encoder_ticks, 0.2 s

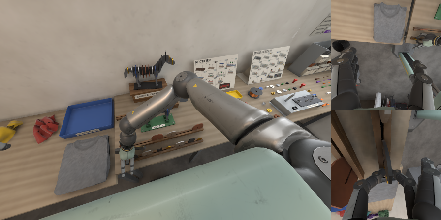R joints 80 -4 -119 93 -43 -6 3, 342 158 47, -12 30 -95, -99 -3 12, 0, tips 0 -8 145, 23 85 143, 0 8 146, -23 87 141. L joints 14 135 -4 125 -72 43 -146, 340 446 460, 0 0 -100, 0 -100 0, 126, tips 0 76 145, 23 -74 147, 0 -74 147, -23 -74 147. Torso joints 885. Base. Head -16 53. Camera 125 -17 753, 57 -17 -80, -28 -96 0
2962,2001,691,3103,1554,1984,2083,0,0,-8,145,23,85,143,0,8,146,-23,87,141,2211,3585,2002,3468,1230,2532,391,126,0,76,145,23,-74,147,0,-74,147,-23,-74,147,885,0,0,2048,1865,2655

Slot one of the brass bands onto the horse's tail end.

2967,2004,695,3110,1550,1985,2086,0,0,5,138,23,83,143,0,-14,135,-23,87,142,2211,3585,2002,3468,1230,2532,391,126,0,76,145,23,-74,147,0,-74,147,-23,-74,147,886,0,0,2048,1866,2654
